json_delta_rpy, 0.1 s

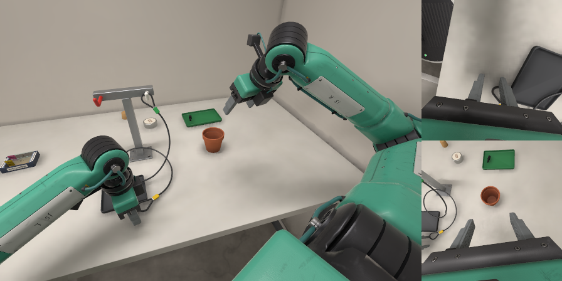R 447 -460 238, 56 -11 -82, -19 -98 0, 70. L 490 -120 18, -1 -5 -100, 98 -20 1, 30. Base. Head -42 37. Camera 119 -61 499, 60 -53 -60, -67 -75 0

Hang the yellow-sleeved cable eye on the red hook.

{"right": {"position": {"x": -0.3, "y": 0.4, "z": 0.5}}, "left": {"position": {"x": 1.6, "y": -4.1, "z": 8.5}, "rotation": {"roll": -2.1, "pitch": 0.3, "yaw": 0.7}}}
